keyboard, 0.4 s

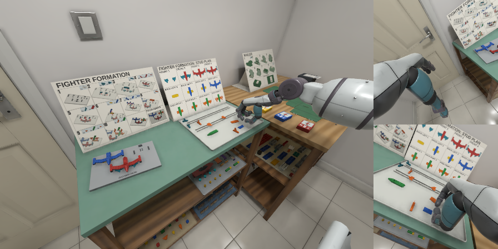R 301 415 608, -15 99 -2, -58 -7 81, 0, tips 24 46 133, 27 71 135, 9 54 93. L -489 206 24, 0 100 0, 55 0 -83, 119, tips 22 14 152, 30 -130 154, 6 -130 154. Base. Head -34 36. Camera 450, 0 58 81, 100 0 0

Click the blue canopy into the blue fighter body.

R> a5 f17 s5
